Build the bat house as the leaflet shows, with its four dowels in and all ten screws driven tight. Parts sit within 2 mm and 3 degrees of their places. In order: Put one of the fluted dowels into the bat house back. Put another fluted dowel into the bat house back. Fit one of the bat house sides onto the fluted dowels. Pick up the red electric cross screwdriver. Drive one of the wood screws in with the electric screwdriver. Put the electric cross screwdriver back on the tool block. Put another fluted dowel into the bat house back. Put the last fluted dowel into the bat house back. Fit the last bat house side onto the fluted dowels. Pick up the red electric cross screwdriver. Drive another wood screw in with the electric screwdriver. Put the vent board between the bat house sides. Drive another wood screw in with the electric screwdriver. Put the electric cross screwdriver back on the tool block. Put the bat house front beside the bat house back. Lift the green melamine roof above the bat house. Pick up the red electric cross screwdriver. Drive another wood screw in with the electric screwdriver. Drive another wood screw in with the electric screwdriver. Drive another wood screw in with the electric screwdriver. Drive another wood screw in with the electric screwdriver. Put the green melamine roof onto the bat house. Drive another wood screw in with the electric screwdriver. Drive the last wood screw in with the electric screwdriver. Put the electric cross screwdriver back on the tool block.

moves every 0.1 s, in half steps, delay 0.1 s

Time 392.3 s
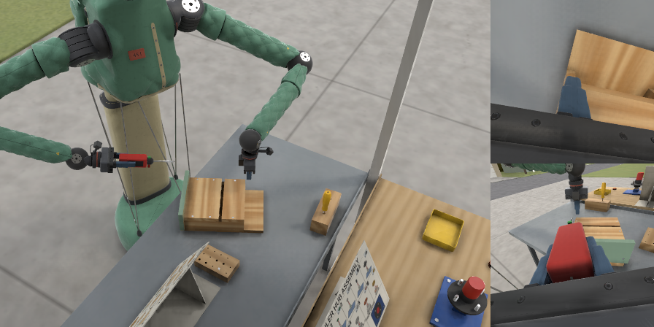C545 R393841594597518515517486402042e225781596 L508877605500600500499500400000e564805717

R462510534513512487500
R462510534511512487500e474536595
R460536534513514487500
R458576536513514485500
R466612530511512487500e508588599
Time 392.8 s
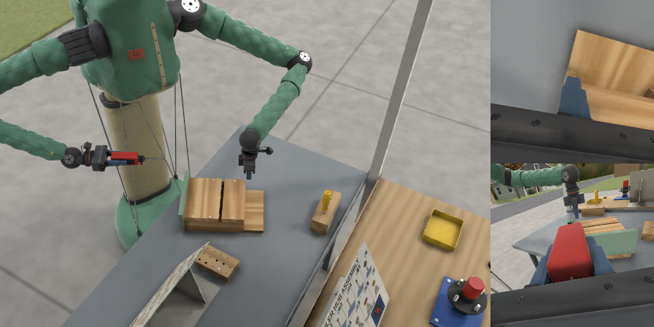C545 R381851603600503503503498400042e216796631 L508877605500600500499500400000e564805717

R485626517
R498634506
R500634500e540582504
R510616501
R528582502
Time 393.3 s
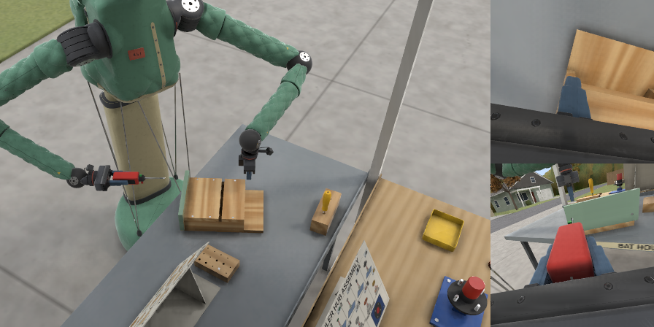C545 R380882605600500500500500400042e222814640 L508877605500600500499500400000e564805717

R538550504
R534518502
R522502501
hold
R502496502
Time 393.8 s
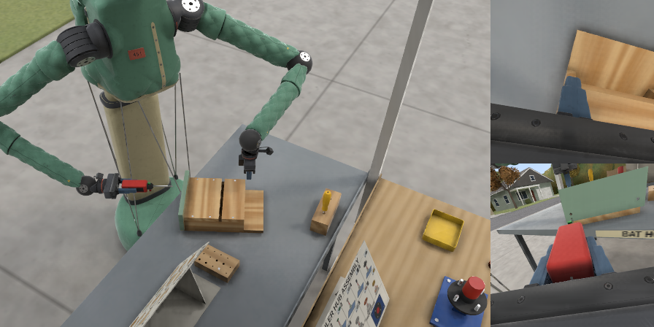C545 R387892605600501501501500400042e230826640 L508877605500600500499500400000e564805717

hold
hold
R502496506
R503496512500504500500
R503496514
R503496516500504498500
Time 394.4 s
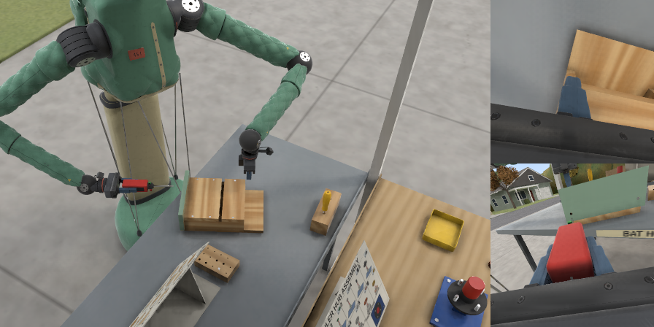C545 R387892606600501499499500400042e230827641 L508877605500600500499500400000e564805717

R503496512
hold
hold
hold
R504498502500502500500 L504508500500502500500
R506498500 L508522500500504500500
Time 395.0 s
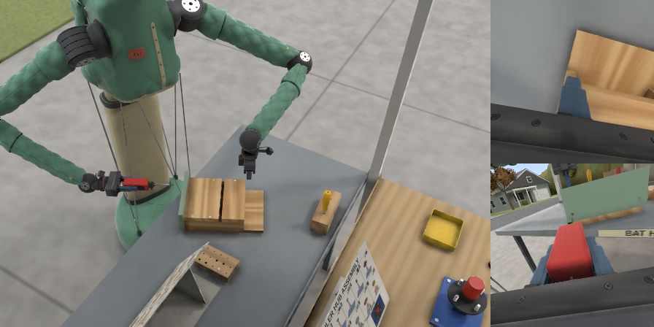C545 R388892608600500498498500400042e230828645 L508877605500600500499500400000e564805717

R508498500 L506540500500504500500
R508498500 L502552502
L498562502
L500558504
L498548504
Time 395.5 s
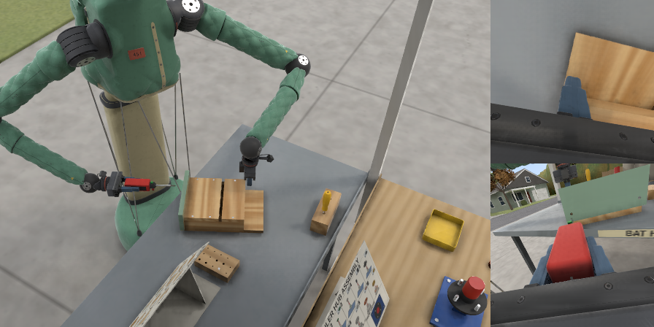C545 R390892607600501497497500400042e231829645 L509890604500600500497500400000e561810716

L494532504
L492516502
L490504501
hold
hold
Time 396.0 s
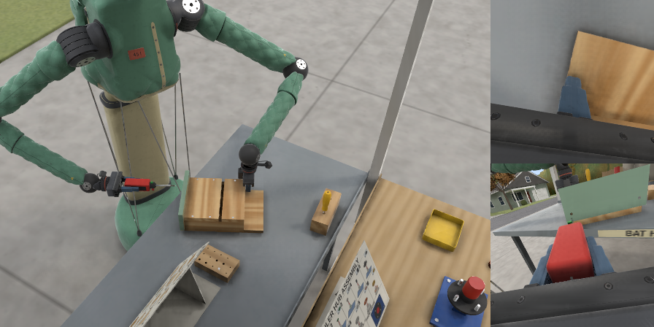C545 R389892607600501497497500400042e231829645 L508896604500600500497500400000e560813716

hold
R502494504
R506494504
R508494504
R510494505
R512494503
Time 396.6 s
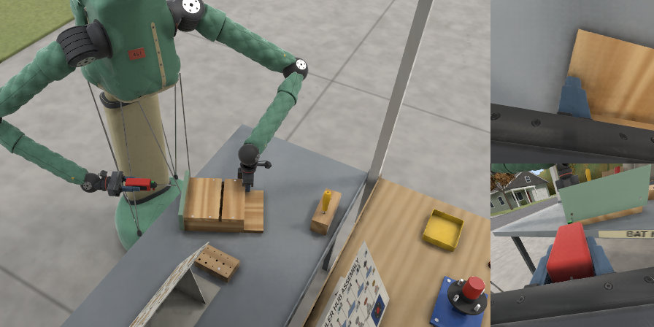C545 R390892608600501497497500400042e231830645 L507896604500600500497500400000e560813716

R512496501
R512496501e509508481
R512496503e507508480
R512496503e509510486 Le502496494
R512496501e510512493
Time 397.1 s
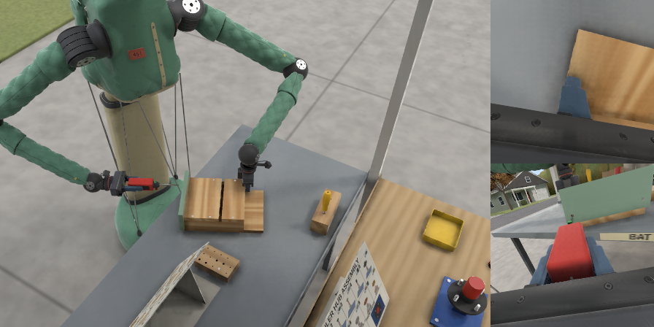C545 R393892608600501497497500400042e233831643 L507896604500600500497500400000e560813716

R512496501e510510493
R512496503e510512493
R512496503e510512493
R512496503e510512493
R510496501e511510491
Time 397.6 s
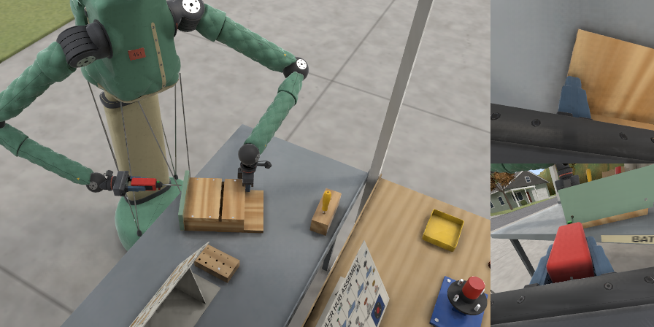C545 R397891608600501497497500400042e234834642 L507896604500600500497500400000e560812715

R510498501e508510492
Re506508492
hold
hold
hold
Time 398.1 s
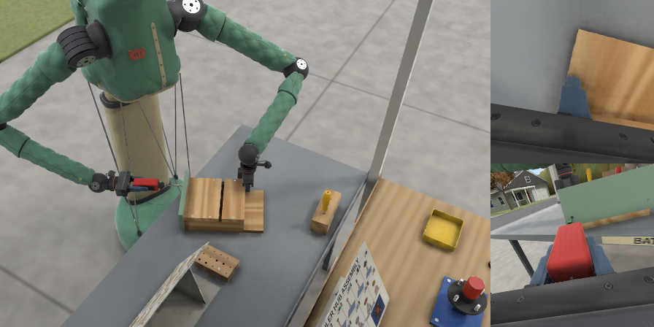C545 R399892607600501497497500400042e236835641 L507896604500600500497500400000e560812715

R486496503
R472492504
R468472504
R474444502
R486406501
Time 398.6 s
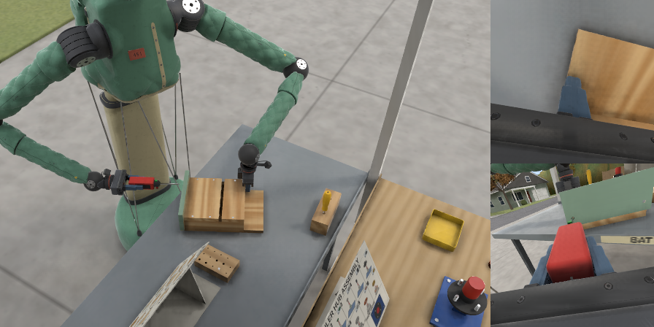C545 R393886608600501497497500400042e231828642 L507896604500600500497500400000e560812715

R496380502
R500360504
R504358500498498500500e471432456
R519368483494492504500e484430403
R534384468487486509500
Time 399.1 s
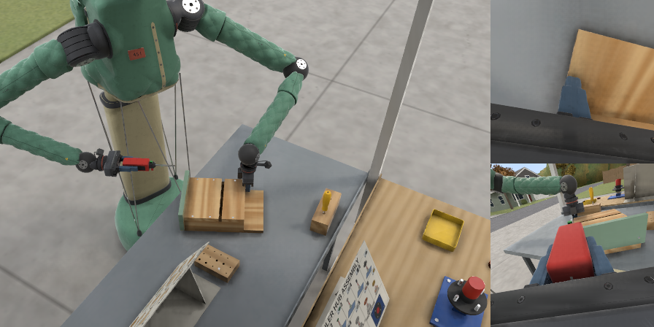C545 R394853606600503499500498400042e223811631 L507896605500600500497500400000e560812715

R536432466487488511500
R528468474489490509500
R521490479492492508500e523482423
R519490481492492508500e526480425
R521492481492492508500e526478425
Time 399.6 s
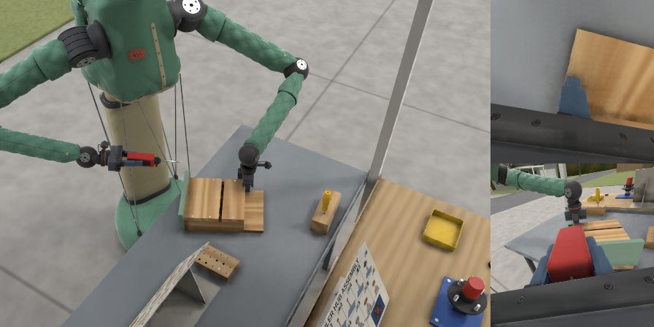C545 R401845599599512507509490401042e226802609 L507896604500600500497500400000e560812715

R521492479492490508500e531472420
R521494479492490508500e531472422
R519492479492492508500e530468426
R517492483494494508500e528472438
R513494487494494506500
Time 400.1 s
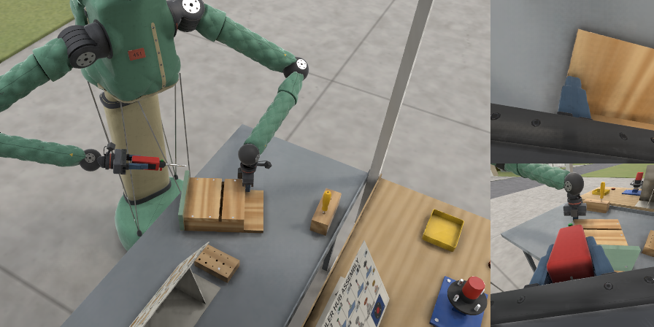C545 R407844593597520514517484403042e233795591 L507896604500600500497500400000e560812715

R511496491494494504500
R511496491496496504500
R511496489496496504500
R511494487496496506500
R511494489494494506500
